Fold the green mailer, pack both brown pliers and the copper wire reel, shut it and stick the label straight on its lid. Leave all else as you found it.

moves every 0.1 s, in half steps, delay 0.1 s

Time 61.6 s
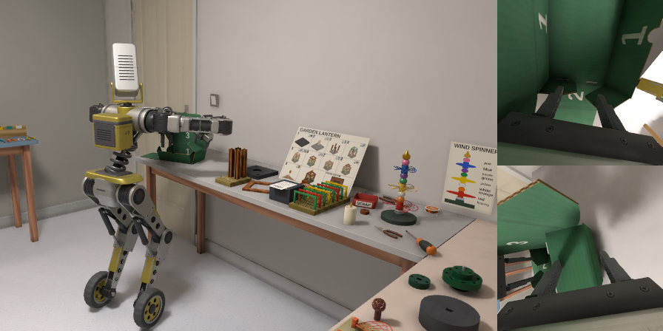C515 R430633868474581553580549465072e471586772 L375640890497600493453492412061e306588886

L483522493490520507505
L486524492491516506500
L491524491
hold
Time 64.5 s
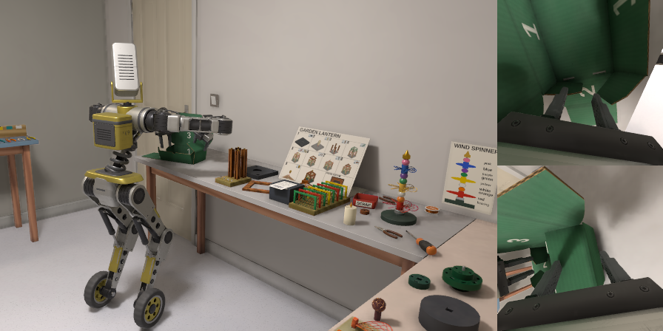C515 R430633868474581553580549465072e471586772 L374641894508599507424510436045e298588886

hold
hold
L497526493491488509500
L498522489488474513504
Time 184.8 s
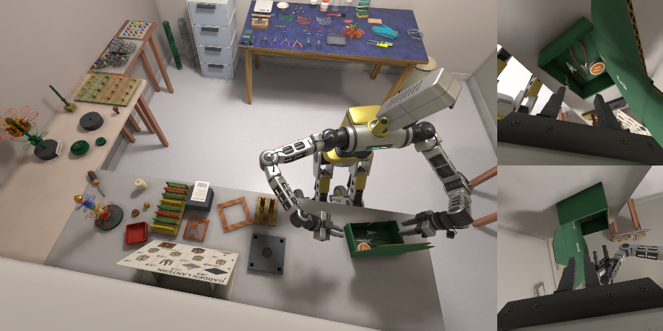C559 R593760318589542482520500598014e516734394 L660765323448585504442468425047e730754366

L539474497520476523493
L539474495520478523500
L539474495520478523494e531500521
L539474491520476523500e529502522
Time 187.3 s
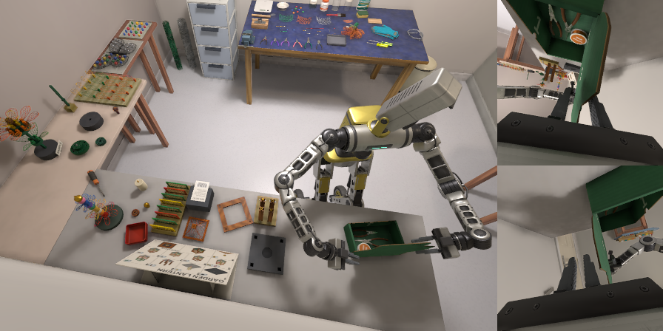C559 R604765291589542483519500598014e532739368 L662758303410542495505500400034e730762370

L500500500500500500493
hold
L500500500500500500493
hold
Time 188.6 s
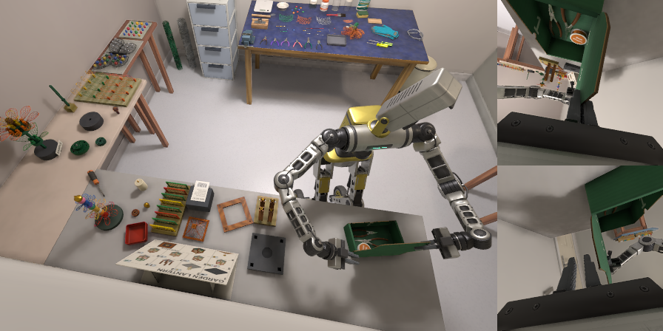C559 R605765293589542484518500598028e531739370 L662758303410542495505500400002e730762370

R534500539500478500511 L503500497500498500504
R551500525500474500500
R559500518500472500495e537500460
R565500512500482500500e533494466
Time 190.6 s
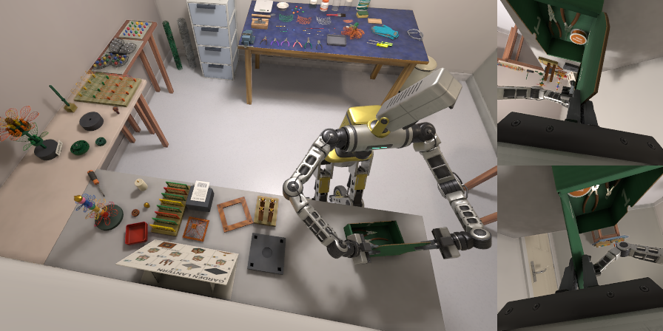C559 R628765302590542505494500600011e541740360 L662758303410542495506500400002e730763370

hold
R499500498
R499500498500502500497
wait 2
L500500500500500500518
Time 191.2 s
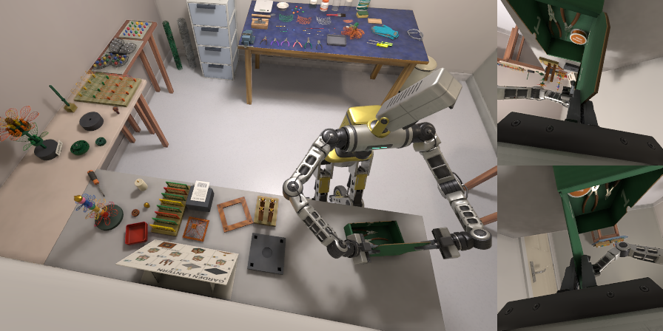C559 R628765302590542506494500600008e541740360 L662758303409542495505500400002e730762370

hold
hold
hold
hold
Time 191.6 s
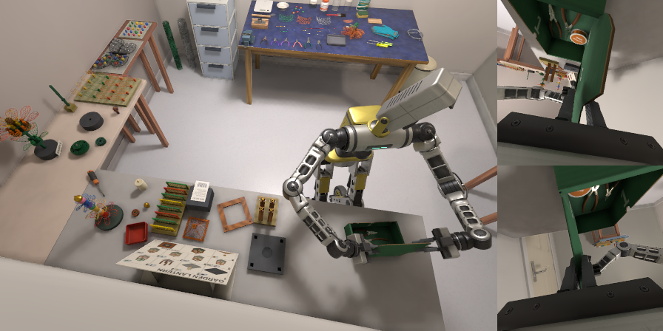C559 R628765302590542505494500600008e540740360 L662758303409542495505500400020e730762370

hold
L511494501500500500496
L530486502
L545478502
L549478502
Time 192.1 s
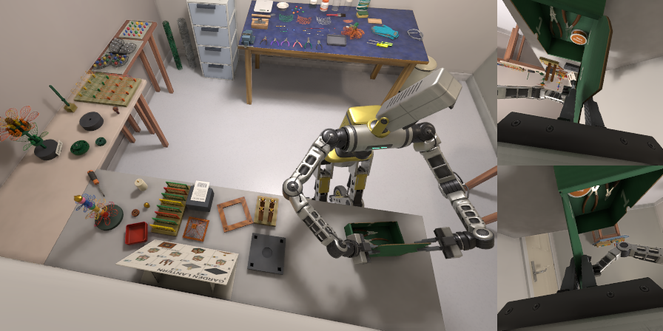C559 R628765302590542505494500600008e540740360 L665757303409542495505500400016e732762370

L553478495500494500500
L559480480500486500500
L557494462500480500500
L544522449500478500497
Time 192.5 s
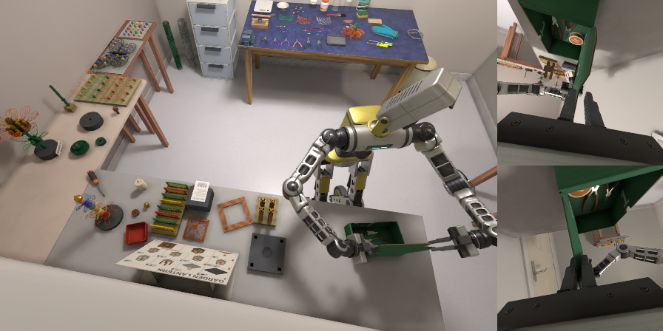C559 R628765302590542505495500600008e540740361 L677752302410542491510500401016e736759372

L526550459500478500500
L513572487500478500500
L503562522500486500515
L497530552500500500500e533528546
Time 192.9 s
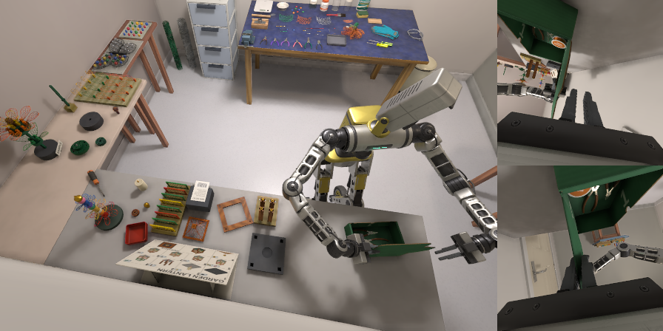C559 R628765302590542505495500600008e540740361 L683761294412542477526500403013e738762375

L484506558500512500533
L469502544500520500500
L454500526500526500511
L442500516500528500500
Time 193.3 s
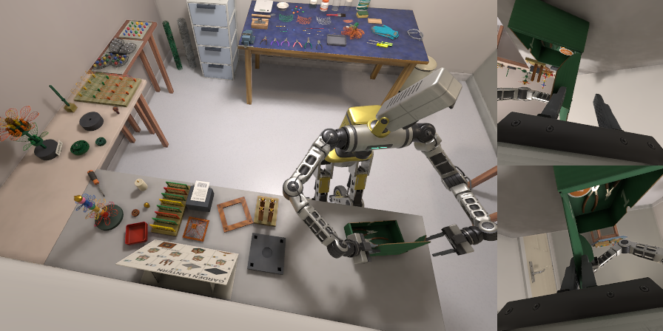C559 R628765303590542507493500600008e541740360 L680765304411542481521500402052e742767381

L436500509500524500495
L433500502
L439500493500504500493
L448498484500500500500
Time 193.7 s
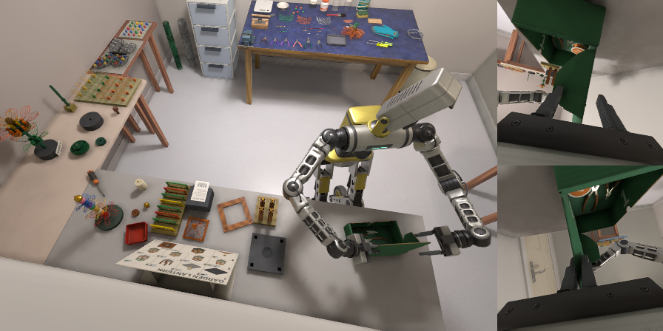C559 R628765302590542506494500600008e541740360 L667765306409542495505500400063e734766375

L464500481
L479500482
L490498491500498500493
L496498501
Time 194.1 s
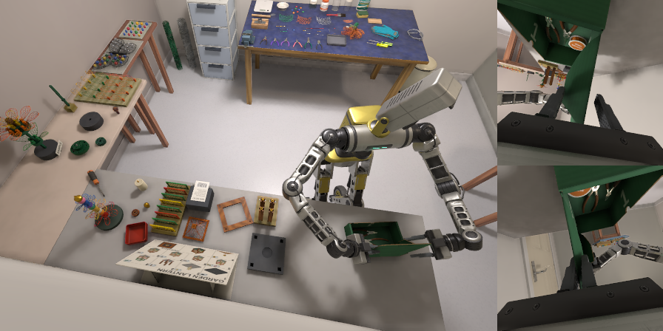C559 R628765302590542505495500600008e540740361 L659765303409542496505500400056e729765371

L500500506500500500493
hold
L501502502500500500493
hold
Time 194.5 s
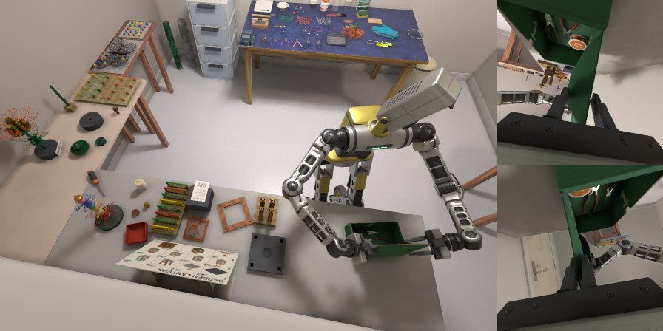C559 R628765302590542505495500600008e540740361 L659765303410542495505500400042e729766371

L500500500500500500493
hold
L499500498500500500493
hold
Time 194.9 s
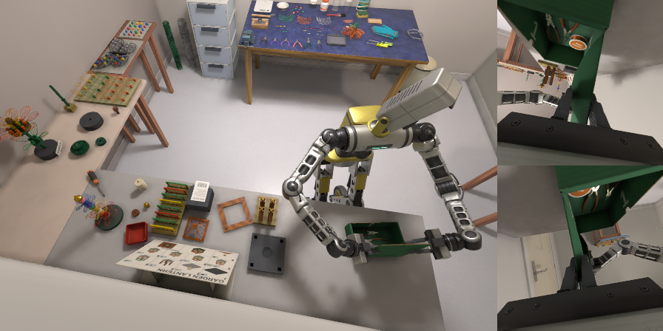C559 R628765302591542505495500600008e540740361 L659765304409542496505500400028e729766371

L500500500500498500493
hold
L499500503500500500494
hold
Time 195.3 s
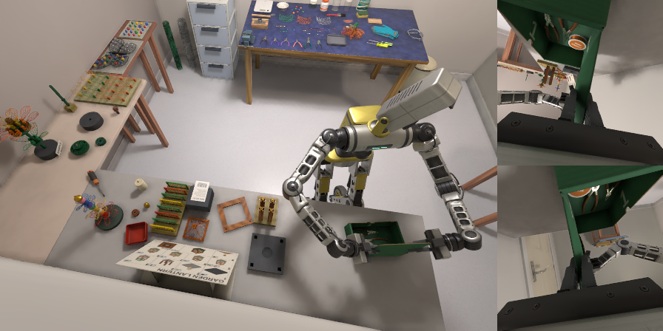C559 R628765302590542505494500600007e540740361 L659765303410542495506500400015e729766371

L497500499500500500497
hold
L499500498500498500497
hold
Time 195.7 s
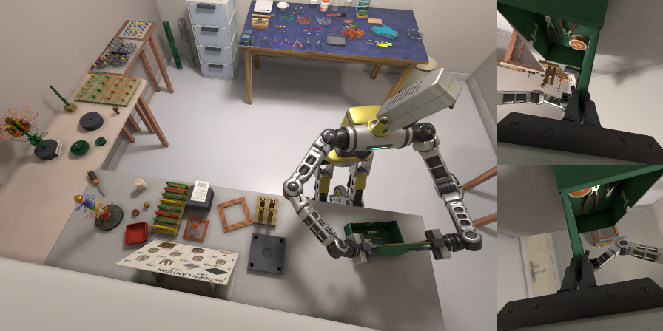C559 R628765302590542506493500600007e541740360 L659765304409542497504500400008e729765371

hold
R501500497500504500515
hold
R500500500500502500500
hold
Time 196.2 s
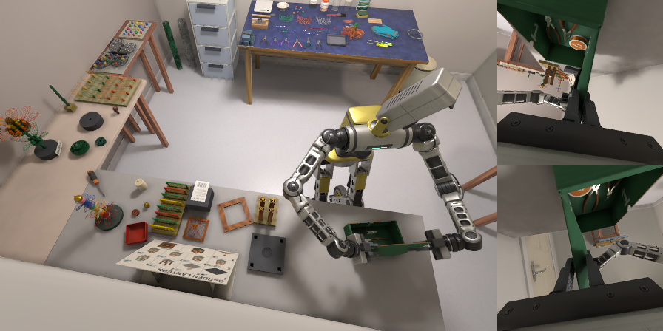C559 R628765302590542505494500600023e540740360 L659765303409542496504500400008e729765371

R497500497500500500512
R492498490
R478498493500502500516
R461498505 L501500502
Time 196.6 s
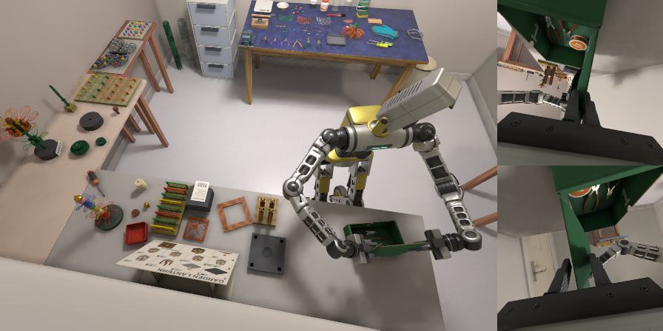C559 R627765301590542505494500600049e540740361 L659765303409542495505500400008e729766371

R446500516500500500500
R440500516
R451500510 L500500500500500500500
R477500506
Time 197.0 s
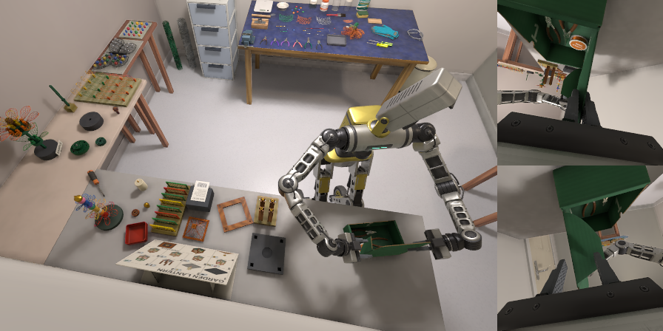C559 R617765303590542505495500600051e535740365 L659765303409542495505500400008e729766371

hold
hold
hold
hold
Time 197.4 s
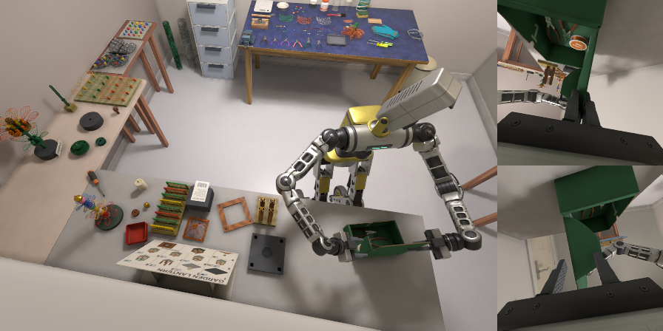C559 R614765304590542505495500600051e534740366 L659765304409542495505500400008e729766371

R498488507498500505519 L500502513485500499500
R496476512496500512500 L498502526468500498500
R495470516494502515500 L498506532461500498500
R497474516494502515500 L500508530463500498500
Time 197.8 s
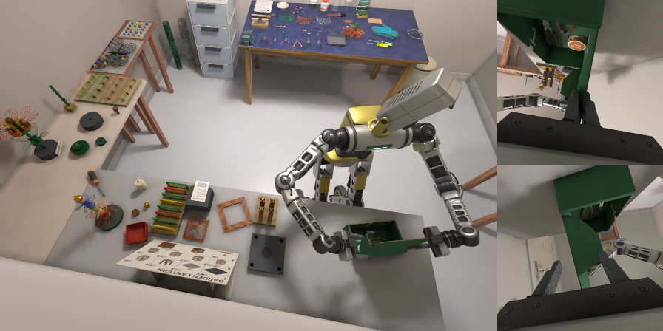C559 R613762305589546504495501600070e532738367 L659765306410542490505489401008e732769374

R494474515494500513500 L499510528463500498500
R496472514494500513500 L499512528464500500500
R495472516496500514500 L500514530462502500500
R495472516496500514500 L500516530461502498500
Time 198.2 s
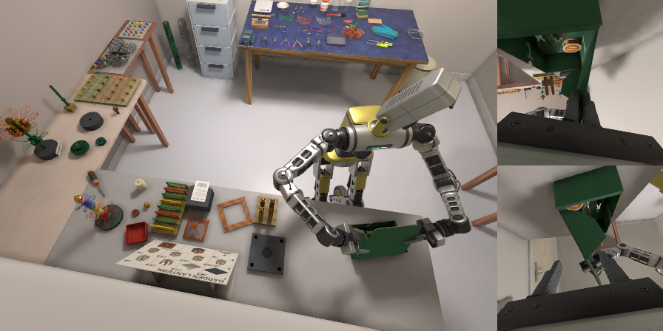C559 R612756309583556501495506600070e529731370 L658767313411539477505459409008e738776386

R497472516494500515500 L499518528464500500500
R502474518494500515500e494472508 L498520524464500500500
R531484530494502515500e502472499 L500522523464502500500
R563492542494502515500e511472490 L499524522464502500500
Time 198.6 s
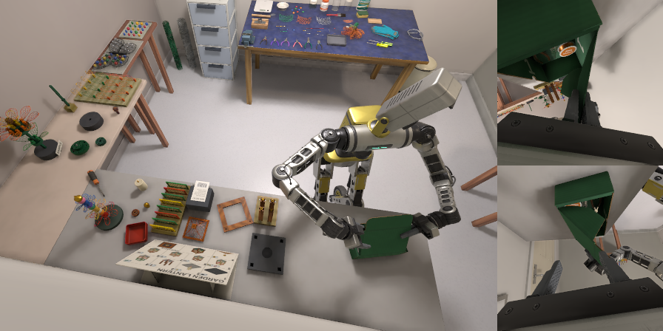C559 R612750312577564499494508599070e529727371 L658771318411534468504438422008e740780393

R582498548493502517500e519476481 L498526520464500500500
R584502547493502517500e527472474 L499526517466500501500
R584508543493502517500 L501516510479500501500
R586516536495502516500 L501508504
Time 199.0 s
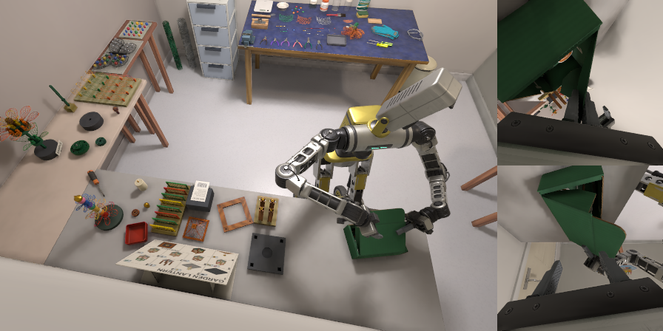C559 R627750322569572494495513599070e532722367 L658775323412525460503419442008e740786403

R587522532495502516500 L500502500
R579524528494502515500
R550516517494502508500
R517506507
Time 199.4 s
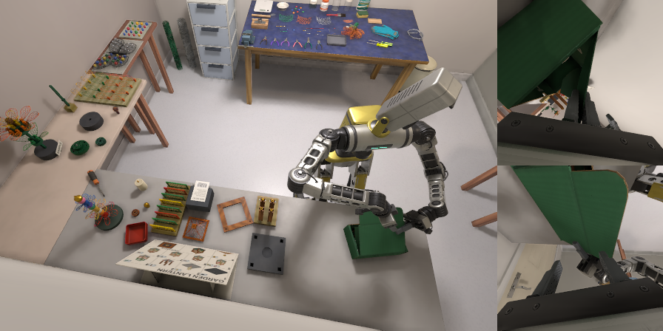C559 R647754330558581490494517598070e547715357 L658776323412524459503417445008e740786405

R500500500500500500500 L500502500
hold
hold
R499530517
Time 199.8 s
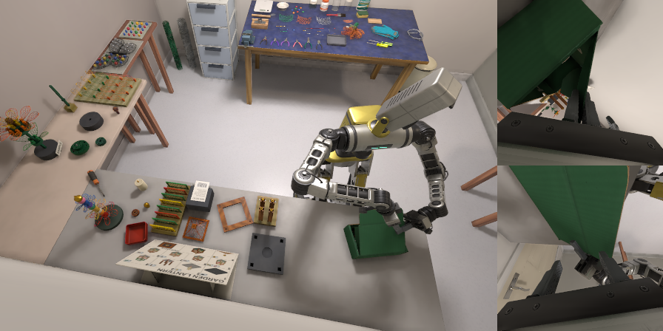C559 R648755330558581489494518598070e547714357 L658776323412524460503417445008e740786405

R498560532e489514504
R498570524
R498570507
R499566485
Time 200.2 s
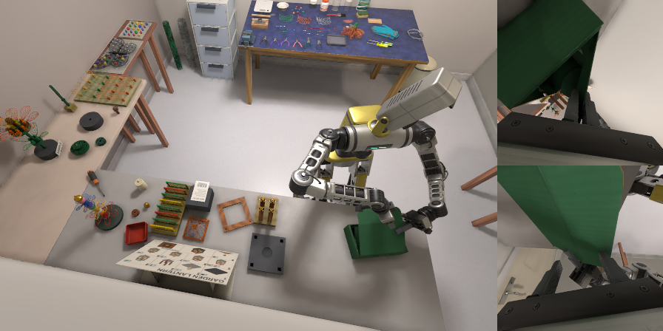C559 R648764334558580489495518598070e545717358 L658776323412524459502417445008e740786405

R500558470
R501542460
R500528458
R500516464
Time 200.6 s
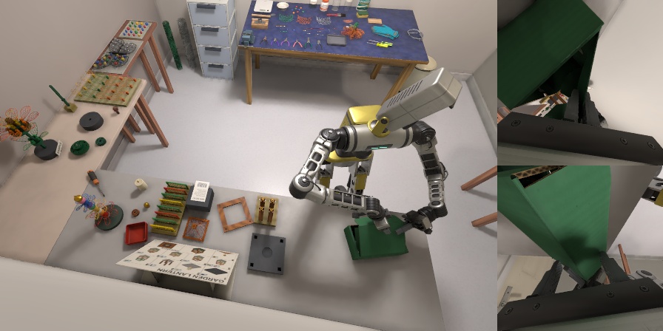C559 R648775330558581490494516598070e547723356 L658777323412524459503417445008e740786405

R500506475
R499502485
hold
L499500504501504502500
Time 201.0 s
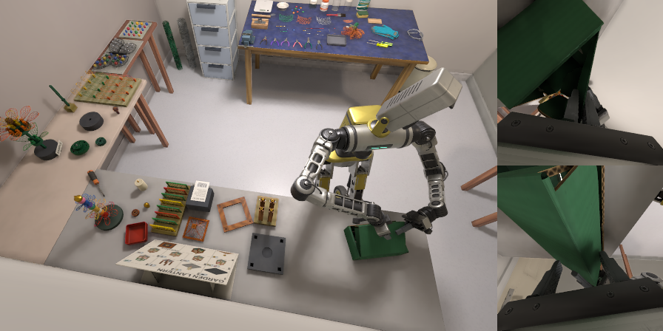C559 R648777326558581490494516598070e548725355 L658776322412524458503417445008e740786405

hold
hold
R499502490494500500500 L498502507497504503500
R498506488490500501493 L499506509492504503500
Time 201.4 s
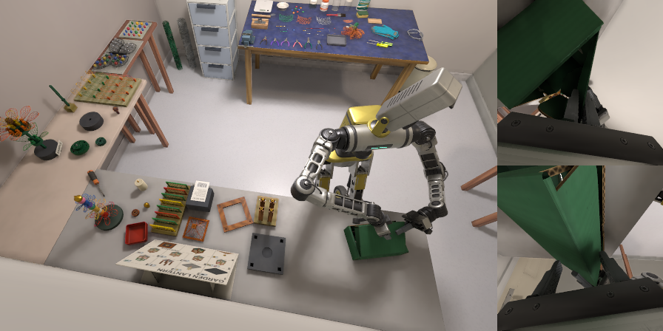C559 R648777326558581490494517598070e548725355 L658776322412524459503417445008e740786405

R496512495484502501500 L498512511485504501500
R497514503477502500497 L496516514481504500500
R498514505474500498500e492494507 L497518516479504501500
R497512503476500498497e493500504 L498518513479504501500e494514525
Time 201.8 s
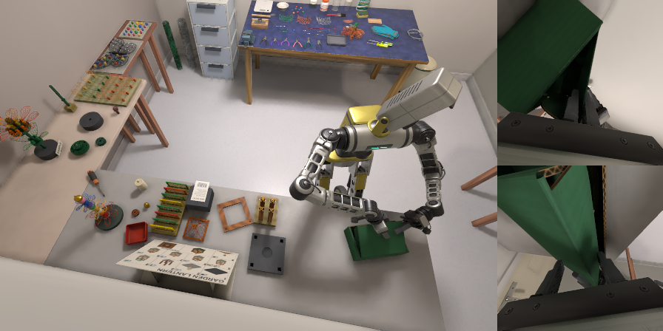C559 R648781327559578478494531595062e547725356 L658779324412519456502410457008e739789409

R497506499 L499512509487504500500
L498508507
R498498494498500501500
hold
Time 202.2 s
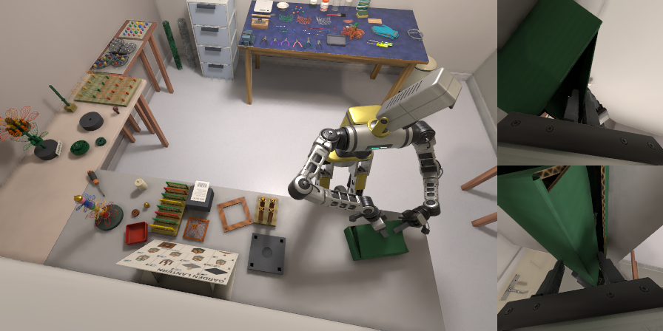C559 R648782327559576473495537593061e546725356 L658780325412516455502407462008e738790411

hold
R496498512515498501524
R494498527528496503500 L499504504501502502518
R498500526522496503500 L503506503
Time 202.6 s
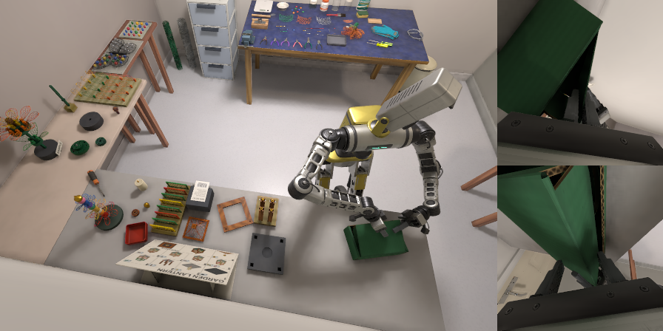C559 R647782329559578479494530595079e546725356 L658780325412516455502407463008e738790411

L505506502
hold
L506500500
L525500506
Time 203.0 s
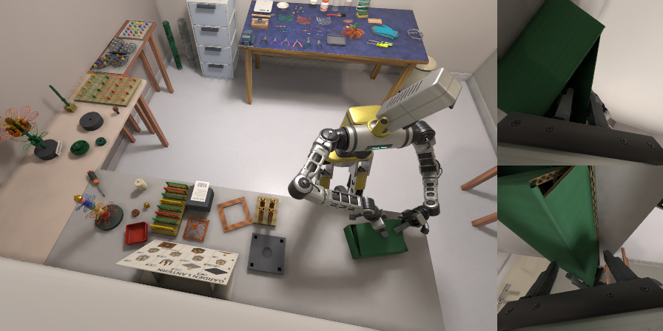C559 R647782331559579484492525597085e546724356 L658781326412516456502407462026e738790412

L549498513
L555496517
L551492519
L549490519
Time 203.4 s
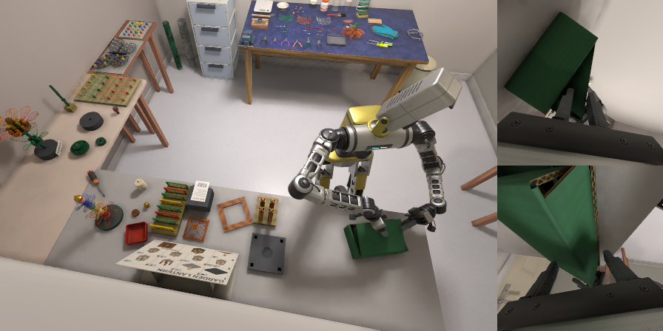C559 R647782331559579484492525597085e546724356 L669781329412516455502407462026e744787419

R499502503503500501500 L549488519
R499506504511500501500 L556480515
R500512506520500502500 L560470509
R500520506524500502500 L539478504
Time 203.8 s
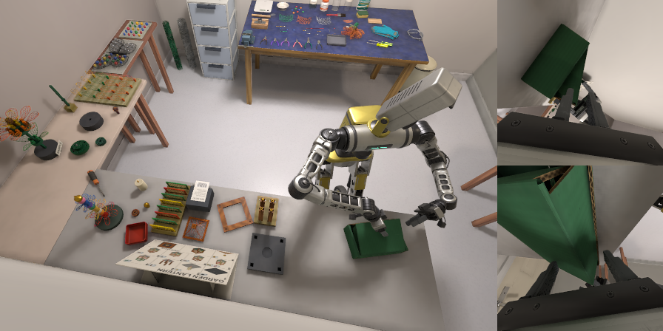C559 R647782332559580488492520598085e546725356 L680777332412516455502407462026e748784424

R499526504524500502500 L513492502500502500500
R499532503520500502500
R498532501513500502500
R500522500
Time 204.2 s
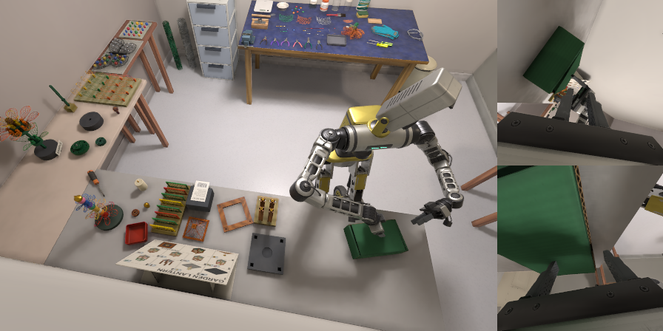C559 R647788333558582501492505600085e548728355 L683775333412516456502407462026e750782425

hold
hold
hold
hold
R497480499 L499498498
